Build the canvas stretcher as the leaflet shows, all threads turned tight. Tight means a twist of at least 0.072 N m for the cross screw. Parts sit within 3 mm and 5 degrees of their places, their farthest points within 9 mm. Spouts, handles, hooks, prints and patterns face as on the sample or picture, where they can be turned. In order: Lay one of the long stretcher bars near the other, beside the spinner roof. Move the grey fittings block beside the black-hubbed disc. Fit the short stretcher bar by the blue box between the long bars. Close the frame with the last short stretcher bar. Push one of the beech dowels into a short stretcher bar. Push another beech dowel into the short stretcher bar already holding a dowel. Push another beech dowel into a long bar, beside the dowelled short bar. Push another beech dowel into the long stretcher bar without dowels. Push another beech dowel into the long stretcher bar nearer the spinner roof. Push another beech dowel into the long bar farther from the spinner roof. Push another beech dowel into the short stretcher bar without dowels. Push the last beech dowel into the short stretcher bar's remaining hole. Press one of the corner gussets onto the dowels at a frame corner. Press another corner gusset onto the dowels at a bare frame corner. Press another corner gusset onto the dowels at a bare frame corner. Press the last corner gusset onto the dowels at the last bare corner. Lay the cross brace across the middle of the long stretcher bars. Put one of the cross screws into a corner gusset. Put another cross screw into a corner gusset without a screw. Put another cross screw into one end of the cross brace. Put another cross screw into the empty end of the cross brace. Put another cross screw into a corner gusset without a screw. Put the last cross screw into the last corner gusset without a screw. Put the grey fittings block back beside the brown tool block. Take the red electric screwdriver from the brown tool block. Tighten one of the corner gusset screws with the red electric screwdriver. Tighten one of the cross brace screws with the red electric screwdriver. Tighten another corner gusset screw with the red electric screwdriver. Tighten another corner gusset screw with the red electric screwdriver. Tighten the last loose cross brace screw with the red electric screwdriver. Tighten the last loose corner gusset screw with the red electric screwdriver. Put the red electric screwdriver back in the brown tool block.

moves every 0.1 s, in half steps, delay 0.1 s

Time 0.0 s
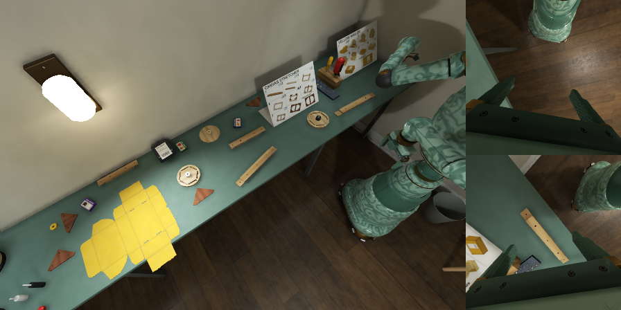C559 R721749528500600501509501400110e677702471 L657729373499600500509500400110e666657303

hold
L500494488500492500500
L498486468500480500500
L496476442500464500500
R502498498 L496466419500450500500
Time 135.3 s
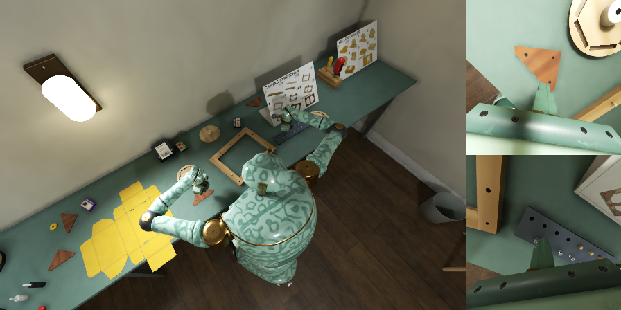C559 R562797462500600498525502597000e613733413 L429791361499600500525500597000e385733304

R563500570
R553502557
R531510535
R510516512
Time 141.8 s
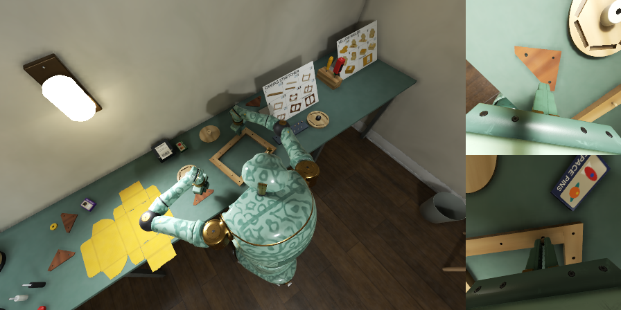C559 R483799465501600500564499577006e545739428 L429791361499600500525500597000e385733304

R500510500
R500512500
R502514500
R502514500
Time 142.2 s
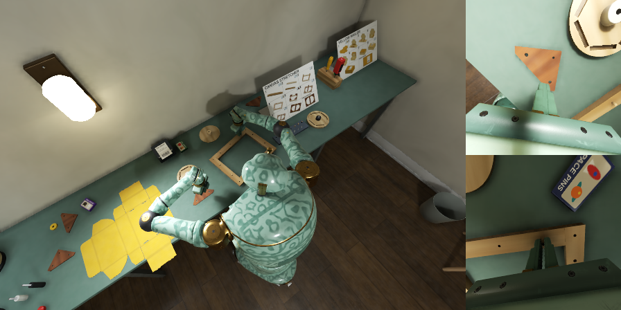C559 R483801465501600500564499577006e544740428 L429791361499600500525500597000e385733304

hold
hold
R502506500500500498510
R502500500
R500494500
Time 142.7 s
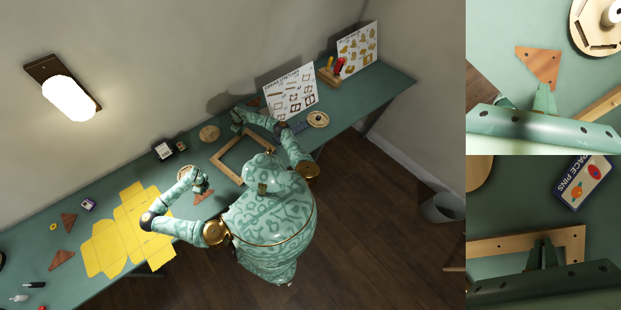C559 R483801465501600500564499577017e544740428 L429791361499600500525500597000e385733304

R500490498
R500484498
R500478500
R500482500
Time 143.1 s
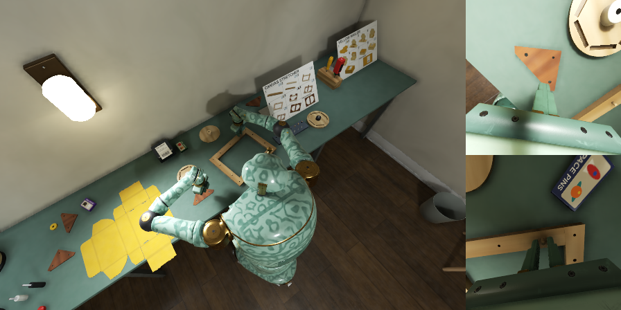C559 R483800465502600500564499577016e544740428 L429791361499600500525500597000e385733304

hold
hold
hold
R502498498500500500484
hold
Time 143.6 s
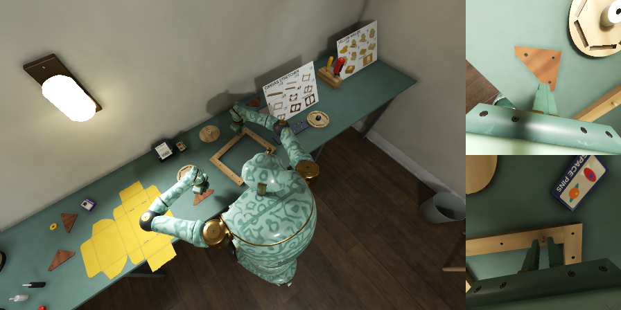C559 R483798465502600500564499577016e544738428 L429791361499600500525500597000e385733304

hold
R500498500
hold
hold
hold
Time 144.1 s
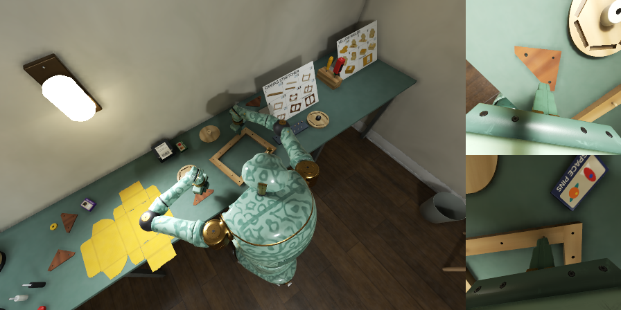C559 R483798465502600500564499577000e544738428 L429791361499600500525500597000e385733304

R500506500
R502516500
R502520500
R502520500
R502528500
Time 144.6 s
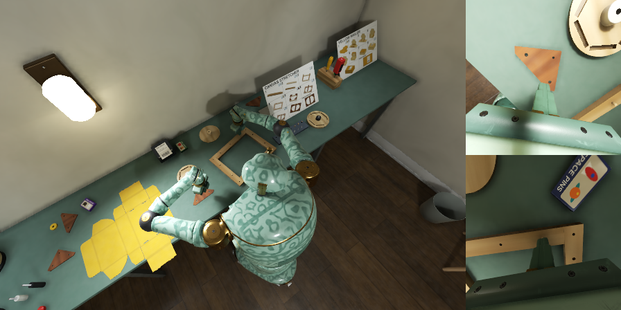C559 R483799465501600500564499577000e544739428 L429791361499600500525500597000e385733304

R504534501
R506538501
R506540501
hold
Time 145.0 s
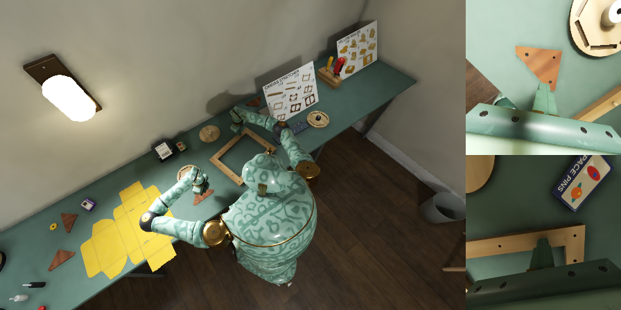C559 R483801465501600501564499577000e544740428 L429791361499600500525500597000e385733304

hold
hold
R504518499
R502500498
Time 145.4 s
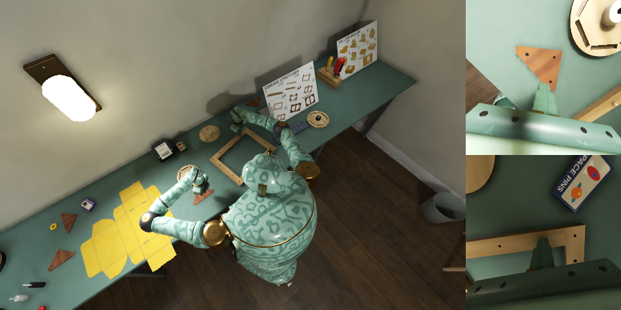C559 R483801465501600501564499577000e544740428 L429791360499600500525500597000e385733304

R502490498
R504480499
R510464500
R525456502
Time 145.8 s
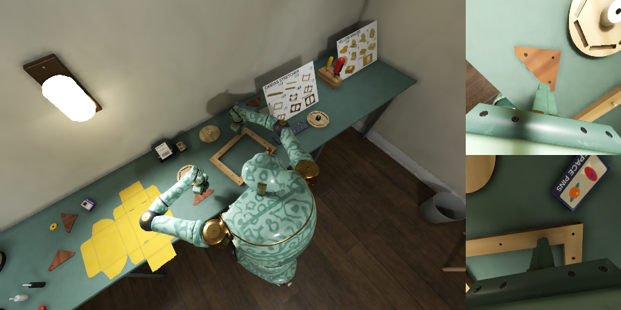C559 R483798465502600500564499577000e544739428 L429791361499600500525500597000e385733304

R554454508
R581460512
R600472514
R608484515
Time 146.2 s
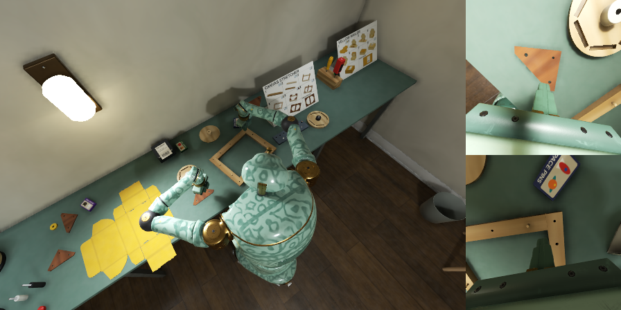C559 R495789467502600500564499577000e555734431 L429791361499600500525500597000e385733304

R611494517e597502497
R611498517
R613500516
R611500517
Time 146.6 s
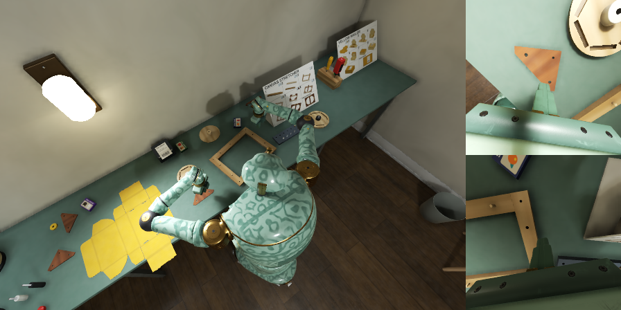C559 R518788470501600500564499577000e576733430 L429791361499600500525500597000e385733304

R611500517
R611500517
R608500515
R609500517
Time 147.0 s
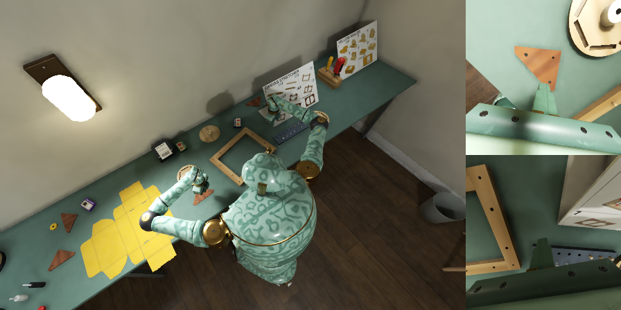C559 R541788473501600499564500577000e592732425 L429791361499600500525500597000e385733304

R611500517
R611502517
R609508517
R602516516
